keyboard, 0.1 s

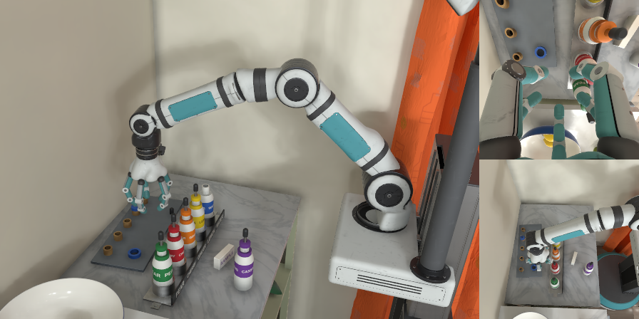R -230 768 1188, -1 100 1, 37 1 -93, 61, tips 0 -38 146, 36 -11 146, 22 31 147, -23 32 147, -36 -11 146. Base. Camera 995, 2 46 89, 100 -4 0

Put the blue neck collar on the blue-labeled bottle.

> a13 f9 w5 e4
